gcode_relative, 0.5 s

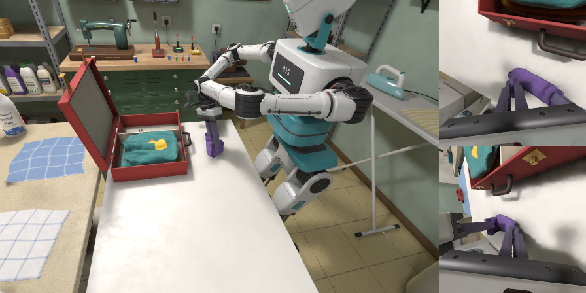R 389 -139 33, 2 77 -64, -19 -62 -76, 4. L 386 -24 51, -17 37 -91, 34 -85 -41, 9. Base. Camera 618 729 681, -24 -74 -63, -96 26 7

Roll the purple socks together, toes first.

T1 G91 G1 X0.0 Y-0.4 Z-0.4 A3.3 B-0.3 C0.0 S0.0
T2 G91 G1 X1.1 Y-0.5 Z-8.3 A2.1 B0.9 C-3.1 S7.9
